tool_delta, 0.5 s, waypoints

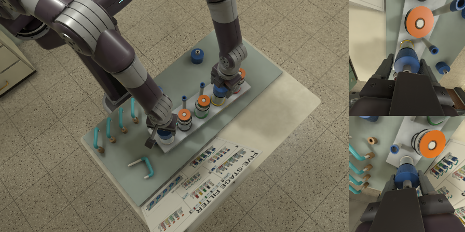R -69 844 239, 0 100 -1, 98 -1 -20, 58. L 146 846 403, 0 100 1, -67 -1 75, 70. Base. Camera 1854, -4 95 32, 100 4 0

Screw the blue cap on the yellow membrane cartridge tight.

R500501501500500621490 L501500501500500379500 B500500500
